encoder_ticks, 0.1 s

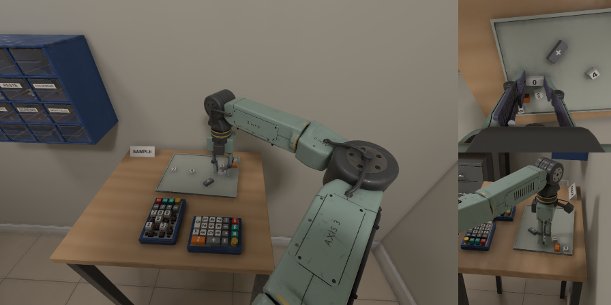R joints 52 102 -88 96 -78 91 60, 752 -33 30, 0 0 -100, 28 96 0, 34. Torso joints 569. Base. Camera 242 -8 510, 78 -7 -62, -10 -100 0
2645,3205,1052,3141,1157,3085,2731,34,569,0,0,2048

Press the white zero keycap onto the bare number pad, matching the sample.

2645,3215,1063,3138,1169,3094,2731,30,569,0,0,2048
